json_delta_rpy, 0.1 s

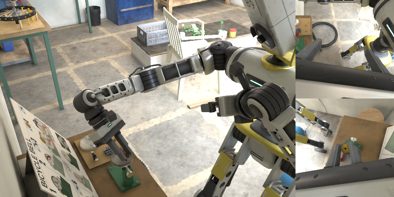R 531 -154 965, -26 61 -75, 91 40 1, 22. L 316 34 1168, -34 -73 -60, -91 42 0, 110. Camera 851 434 1621, -48 -68 -56, -81 58 -1

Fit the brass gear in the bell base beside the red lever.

{"right": {"position": {"x": 0.0, "y": -0.1, "z": -3.4}, "grip": 0.18}}
